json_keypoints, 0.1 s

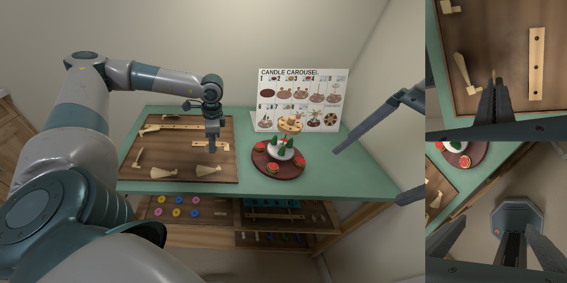R 454 -43 310, -9 25 -96, -21 -95 -23, 111. L 487 368 71, -1 -1 -100, 74 67 -1, 2. Base. Head 40 43. Camera 119 54 567, 56 47 -68, 64 -77 0
{"right": {"points": [465.5, -72.5, 425.8, 467.6, 19.6, 324.8, 440.8, -104.9, 295.3]}, "left": {"points": [488.1, 368.9, 191.1, 495.4, 375.2, 71.0, 479.1, 360.3, 71.3]}, "base": [0.0, 0.0, 0.000], "head": [0.698, 0.749]}

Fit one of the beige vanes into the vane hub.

{"right": {"points": [455.5, -38.4, 429.0, 471.6, 34.8, 324.9, 445.4, -48.8, 301.6]}, "left": {"points": [497.2, 376.9, 229.2, 491.7, 362.7, 109.8, 477.6, 349.1, 113.8]}}
